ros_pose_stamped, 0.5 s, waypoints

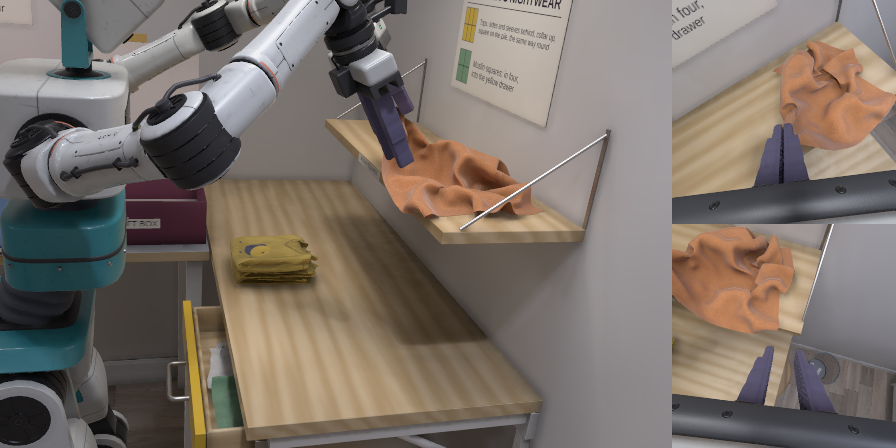R 539 -283 1257, 50 7 -86, 13 -99 0, 30. L 650 -13 1274, 53 -17 -83, -41 -91 -8, 2. Base. Camera 184 -1171 1504, 27 89 -36, 96 -26 9
right_pose: {position: {x: 0.5385, y: -0.2833, z: 1.2568}, orientation: {x: -0.963, y: -0.065, z: -0.259, w: 0.018}}
right_gripper: {position: 0.0301}
left_pose: {position: {x: 0.6502, y: -0.0133, z: 1.2745}, orientation: {x: 0.933, y: -0.213, z: 0.289, w: 0.024}}
left_gripper: {position: 0.0018}
base: {forward: 0.0000, left: 0.0000, turn_left: 0.000}

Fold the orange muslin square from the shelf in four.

right_pose: {position: {x: 0.5385, y: -0.2831, z: 1.2568}, orientation: {x: -0.963, y: -0.064, z: -0.259, w: 0.018}}
left_pose: {position: {x: 0.6436, y: 0.0451, z: 1.2888}, orientation: {x: 0.930, y: -0.255, z: 0.262, w: 0.012}}
left_gripper: {position: 0.0032}
base: {forward: 0.0002, left: 0.0000, turn_left: 0.000}
